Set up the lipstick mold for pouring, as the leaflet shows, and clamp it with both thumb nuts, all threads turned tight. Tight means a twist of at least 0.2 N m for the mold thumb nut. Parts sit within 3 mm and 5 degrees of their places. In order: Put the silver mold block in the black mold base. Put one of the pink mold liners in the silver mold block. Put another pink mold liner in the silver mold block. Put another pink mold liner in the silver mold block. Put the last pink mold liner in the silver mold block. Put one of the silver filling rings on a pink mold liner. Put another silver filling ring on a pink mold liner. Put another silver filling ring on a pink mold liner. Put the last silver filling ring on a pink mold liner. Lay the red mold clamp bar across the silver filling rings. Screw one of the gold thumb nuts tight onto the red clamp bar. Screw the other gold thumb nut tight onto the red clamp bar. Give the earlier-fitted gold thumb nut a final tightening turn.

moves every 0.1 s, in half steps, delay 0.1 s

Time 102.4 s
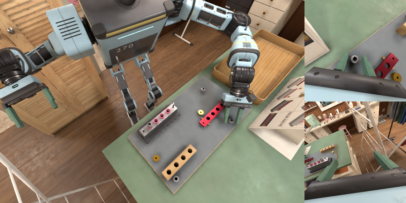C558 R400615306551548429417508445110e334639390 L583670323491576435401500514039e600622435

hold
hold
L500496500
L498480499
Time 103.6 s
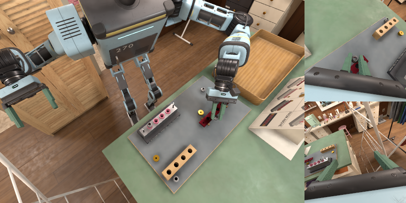C558 R400615306551548429417508445110e334639390 L559657322489576435401500516020e598619428

L396486493500504500500e476498444
L396486493e472502443
L398488494502504501500e465502438
L396488493e460502436
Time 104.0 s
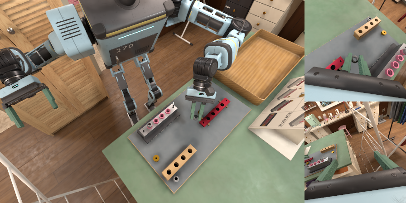C558 R400615306551548429417508445110e334639390 L536654321488576436402500518020e593620415

L396488493500502500500e452502433
L393486495500504500500e448500434
L398486494500504500500e444498437
L410488495e448496445
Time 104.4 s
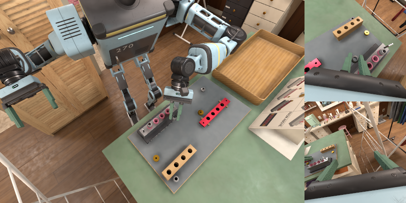C558 R400615306551548429417507445110e334639390 L513651320486576437402499521020e582620401

L425492496499502502500
L452502497
L477510500
L491510501
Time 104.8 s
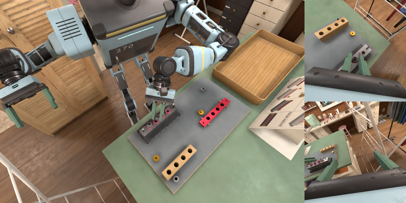C558 R400615306551548429417508445110e334639390 L497649319485576436403499522020e573620392

hold
hold
hold
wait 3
L503506499499502497500
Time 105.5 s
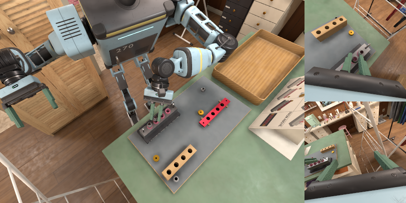C558 R400615306551548429417508445110e334639390 L496651320484576437403499522020e572620391

L504512500
L504514500
L502512501
L500510500
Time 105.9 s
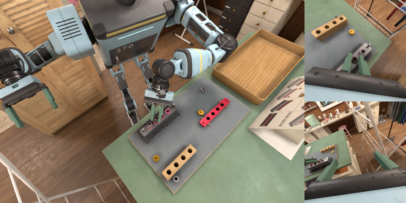C558 R400615306551548429417508445110e334639390 L497653319485575436403500523020e572621392

L500510500
hold
hold
hold
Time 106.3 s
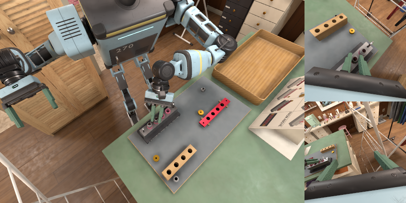C558 R400615306551548429417508445110e334639390 L497655319485575436403500523020e572623392

hold
L500500500501500498511
hold
L500500500500500500500
hold
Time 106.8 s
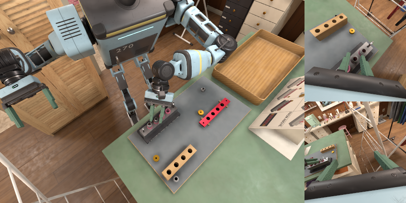C558 R400615306551548429417508445110e334639390 L497654319485576436403501523031e572622392

L500490500
L500470500
L508444501500498500500
L524422505500494500500e515450501
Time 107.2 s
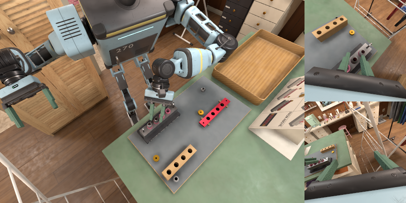C558 R400615306551548429417508445110e334639390 L497650319485576436403500523031e572621392

L544414508500488500500
L560414511500484500500
L570420513502484501500
L572418512502484501500
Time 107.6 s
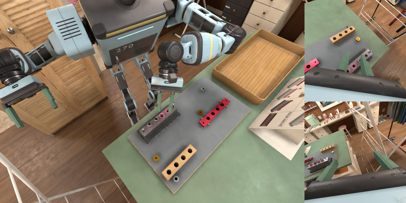C558 R400615306551548429417508445110e334639390 L508632321491576435401500514031e577611393

L572420514500482500500
L572418514500482500500
L572420514501482498500
L574420513501482498500e519448528
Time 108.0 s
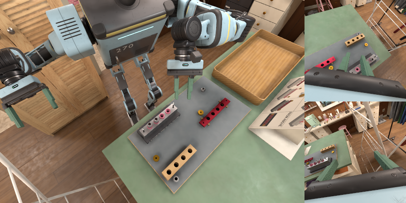C558 R400615306551548429417508445110e334639390 L523615324499576435400500501031e583602400

L572422512502482501500
L572422514502482501500
L572420514500482500500
L572418514500482500500
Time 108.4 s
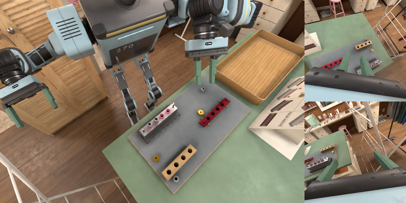C558 R400615306551548429417508445110e334639390 L539597327508576436401500488031e587592406

L567424514500482500500
L560434511501484498500
L548450509501488498500
L530468505
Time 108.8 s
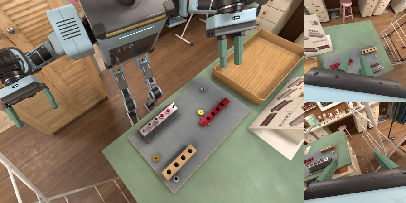C558 R400615306551548429417508445110e334639390 L553582330516576438403501476031e588584410

L516484504500496500500
hold
hold
hold
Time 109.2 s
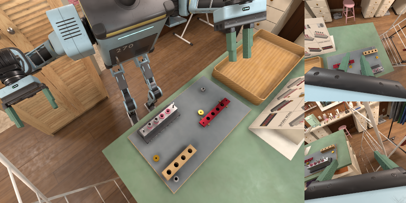C558 R400615306551548429417508445110e334639390 L556579330518577438404501473031e588581411

hold
R503500499501500498500
R506500500504500495500
R509502499505500493500
R513502499508500490500e505508487
R520502499509498486500e510512480
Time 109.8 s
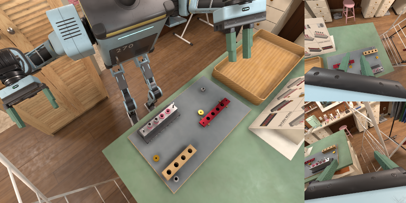C558 R401615306553548430417511445110e334639390 L556579330518577438404501473031e588581411

R524502498512498485500e508510479 L501500498
R526502499515498482500e508508477
R530502498518498479500e507510475
R534502500518498479500e511510470
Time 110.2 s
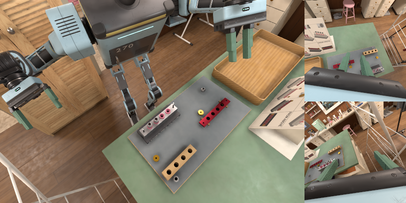C558 R406615305559548435420526446110e336641385 L556579330518577438404501473031e588581411

R539500499521498478500e513510464
R542498501525498477500e512508462
R544498503528498476500e515506461
R545498504530496477500e515506459
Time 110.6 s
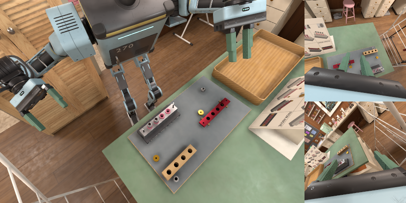C558 R414616305568547443427547451110e338643378 L556579330518577438404501473031e588581411

R547498507531496480500e518504458
R550498510532496482500e519502456
R549498512533496485500e522500453
R550502514535496487500e521500454
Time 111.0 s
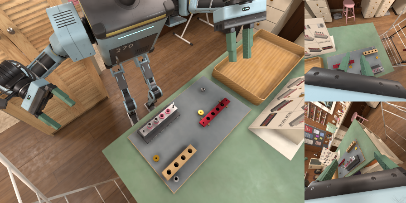C558 R425615307577547456437568463110e342644368 L556579330518576438404501473031e588581411

R549504518533496491500e522500457
R547508522532496495500e527502457
R546512526530496500500e529502455
R547516528528496506500e532502454
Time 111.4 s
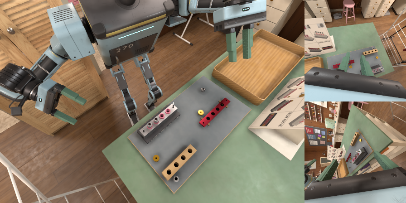C558 R436617311581551473443580482110e349644356 L556579330518577438404501473031e588581411

R546518532524496509500e534502455
R543520533519496511500e538502454
R541522534515496516500e541498453
R538520535514496520500e541494451
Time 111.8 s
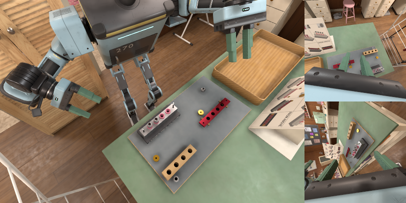C558 R445620317578560483439579494110e354644348 L556579330518577438404501473031e588581411

R534518534512498519500e540488455
R531518533508498520500e542486456
R529514530503498520500e545484455
R530508528499498519500e546480455
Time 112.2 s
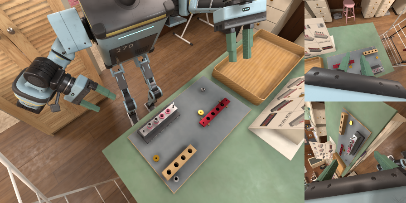C558 R453625324569572490428569499110e363642338 L556579330518577438404501473031e588581411

R533504525496494518500
R540498525493488514500
R550490525488482508500 L500500500
R562482529484474503500e571476458
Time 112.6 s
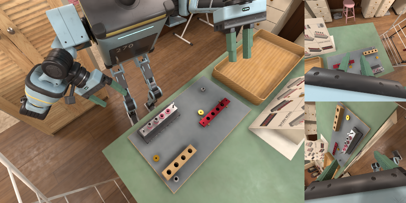C558 R460626330559580491419559494110e375637328 L556579330518577438404501473031e588581411

R573476533479466499500e574470461
R581470541475458497500e584468463
R587466547472452494500e588466469
R588464556470448493500e593462473
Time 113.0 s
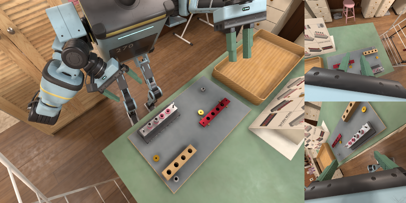C558 R475621337560580494424555466110e392631320 L556579330518577438404501473031e588581411

R584464561469448493500e592456481
R579466563469450493500e588454488
R571470567468452495500e584452493
R565476567468454495500e579452499
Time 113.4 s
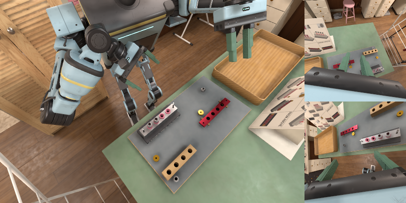C558 R494613349565576499446545429110e412622315 L556579330518577438404501473031e588581411

R559480566469456497500e573450504
R550484561471460498500e564452507
R541488556474466497500e554458509
R534494551475470497500e549462512
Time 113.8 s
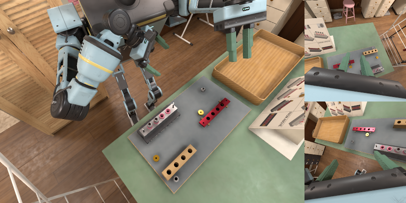C558 R507609363565576503474526407110e428611315 L556579330518577438404501473031e588581411

R529496547477472500500e545464512
R526498539480476501500e536468511
R520498533483482500500e530472511
R516500527485486499500e524480509
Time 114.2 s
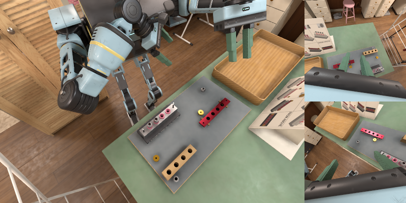C558 R514608374565576503494509401110e438603318 L556579330518577438404501473031e588581411

R511502521490488498500e516482508
R506502513494492500500
R502500505
hold
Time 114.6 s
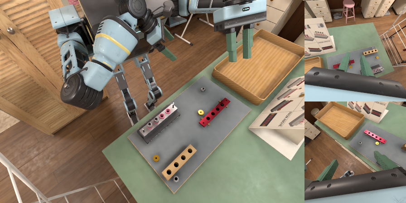C558 R517608378565576502503500400110e442599319 L556579330518577438404501473031e588581411

hold
R514516497500500500460
R530536494500500500460
R548558492500498500460
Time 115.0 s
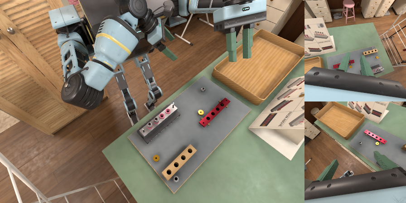C558 R518609378565576502503500400102e442599320 L556579330518576438404501473031e588581411

R561574491500498500460
R570584490500500500467
R571584488
R571584488
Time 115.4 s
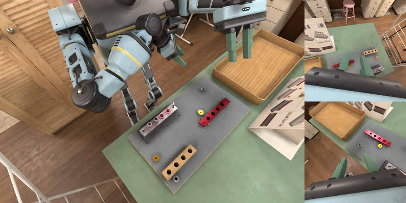C558 R530624376564577502504500400044e446609321 L556579330518577438404501473031e588581411

R570584490501500498500
R572584490
R571584488
R564576488
